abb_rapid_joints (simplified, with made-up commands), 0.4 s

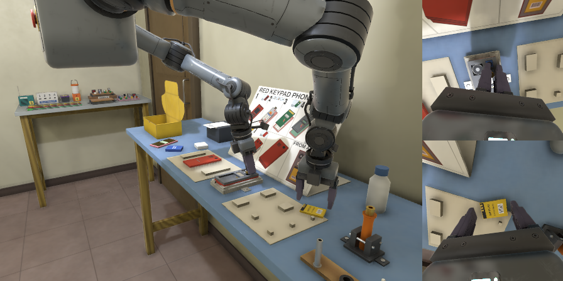R joints 68 42 -105 79 -47 -10 -82, 520 -272 972, 15 11 -98, 44 -90 -4, 76. L joints 66 8 -102 75 -57 -29 -50, 482 -21 985, 23 -9 -97, -35 -94 0, 12. Torso joints 670. Base. Camera -99 -756 1382, 47 83 -30, 86 -50 -2
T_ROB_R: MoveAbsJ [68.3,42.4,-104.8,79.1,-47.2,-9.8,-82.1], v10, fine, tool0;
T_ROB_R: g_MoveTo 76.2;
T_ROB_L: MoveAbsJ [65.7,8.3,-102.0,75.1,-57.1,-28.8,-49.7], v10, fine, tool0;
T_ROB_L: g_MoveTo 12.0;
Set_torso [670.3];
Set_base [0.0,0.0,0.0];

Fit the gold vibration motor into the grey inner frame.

T_ROB_L: MoveAbsJ [65.2,8.1,-102.6,74.2,-55.6,-28.8,-50.9], v20, fine, tool0;
T_ROB_L: g_MoveTo 8.1;
Set_base [0.1,0.0,0.0];
